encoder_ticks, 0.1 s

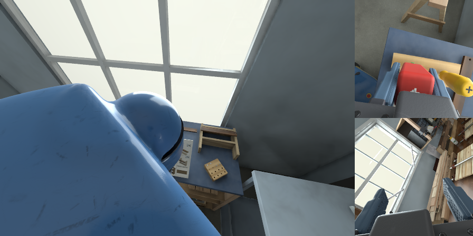R joints 72 60 125 -24 -96 41, 169 -760 1670, -9 -100 -1, -72 7 -69, 94. L joints 103 8 105 -15 -96 37, -74 650 1032, -31 22 -93, 59 81 0, 46. Torso joints 835. Base. Head 62 46. Camera 68 71 1762, 33 61 -72, 88 -47 0
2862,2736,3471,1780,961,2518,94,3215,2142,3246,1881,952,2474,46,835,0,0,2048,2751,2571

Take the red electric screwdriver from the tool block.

2862,2735,3469,1780,963,2519,94,3215,2144,3256,1881,941,2471,36,835,0,0,2048,2750,2572
